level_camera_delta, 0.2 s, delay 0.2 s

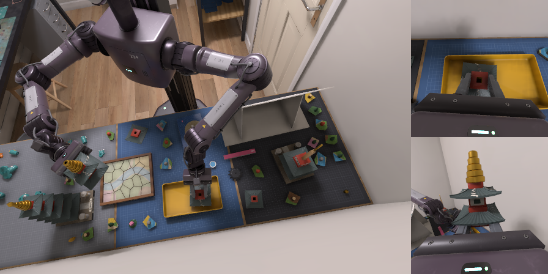R -393 578 130, 87 0 -49, -49 0 -87, 35. L -91 853 95, 2 78 -62, -100 0 -2, 39. Base. Camera 897, -7 92 38, 100 8 0

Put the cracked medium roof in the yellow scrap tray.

R500499500500500500465 L499513501499500500513 B500500500
